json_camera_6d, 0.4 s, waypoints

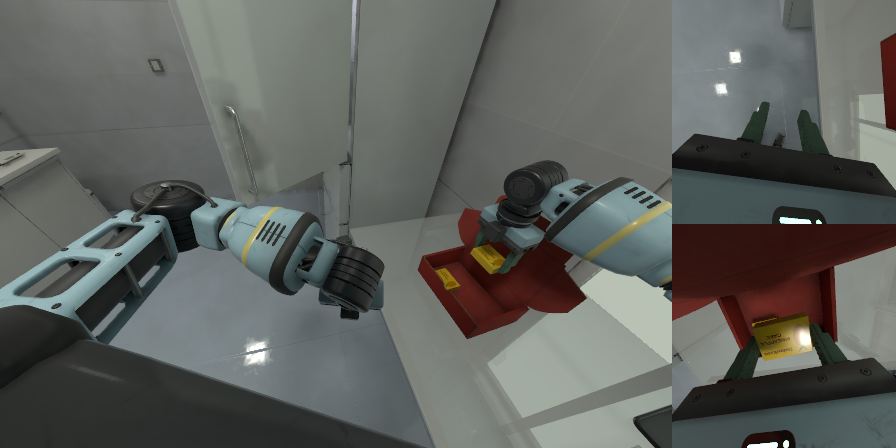R 382 80 552, 7 75 66, 28 62 -73, 69. L 31 169 496, 3 45 89, 99 7 -7, 41. Base. Head 14 40. Camera 593, 0 -76 -65
{"right": {"position": [0.382, 0.080, 0.552], "rotation": [0.958, -0.237, 0.164, 0.279, 0.619, -0.734], "gripper": 0.069}, "left": {"position": [0.031, 0.169, 0.496], "rotation": [0.098, -0.891, 0.444, 0.995, 0.073, -0.072], "gripper": 0.041}, "base": [0.000, 0.000, 0.000], "head": [0.245, 0.705]}

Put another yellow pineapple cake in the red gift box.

{"right": {"position": [0.389, 0.090, 0.638], "rotation": [0.950, -0.286, 0.124, 0.282, 0.619, -0.733], "gripper": 0.067}, "left": {"position": [0.031, 0.168, 0.495], "rotation": [0.098, -0.891, 0.443, 0.995, 0.073, -0.073], "gripper": 0.041}, "base": [0.000, 0.000, 0.000], "head": [0.247, 0.705]}
